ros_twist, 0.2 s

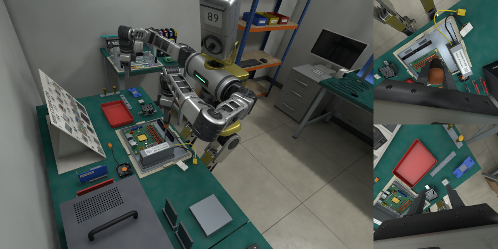R 341 -330 219, 0 0 -100, -50 -87 0, 52. L 299 43 191, 0 0 -100, 68 73 0, 28. Base. Camera 677 675 777, -47 -60 -64, -84 52 13

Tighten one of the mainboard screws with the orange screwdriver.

right_twist: {linear: {x: 0.000, y: 0.000, z: 0.000}, angular: {x: 0.00, y: 0.00, z: 0.00}}
right_gripper: {position: 0.052}
left_twist: {linear: {x: 0.000, y: 0.001, z: 0.035}, angular: {x: 0.00, y: 0.01, z: 0.58}}
left_gripper: {position: 0.019}
cmd_vel: {linear: {x: 0.000, y: 0.000}, angular: {z: 0.00}}
